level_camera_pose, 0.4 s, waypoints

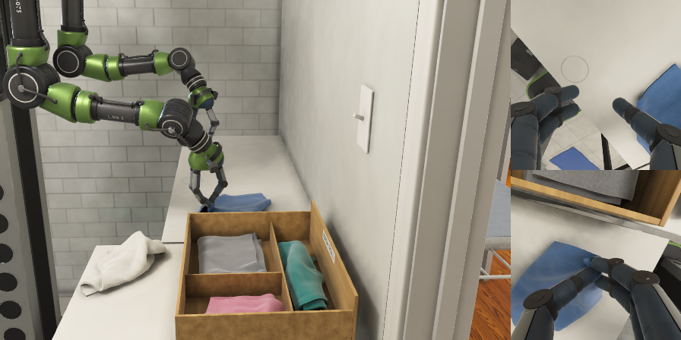R -114 510 1252, 3 100 2, -91 4 -41, 0, tips 0 -8 144, 12 4 146, -12 4 146. L -162 433 1612, 3 100 -1, 82 -3 -58, 38, tips 0 28 146, 12 -28 147, -12 -27 146. Base. Camera 602, 0 32 95, 100 -1 0
R471628563503600502409504459000t500500500i500500500m500500500 L459608653503600499582497442038t500500500i500500500m500500500 B500500500

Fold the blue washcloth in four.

R471629562503600502409504459001t500528482i500476485m500475485 L459609653503600499582497442039i500500499
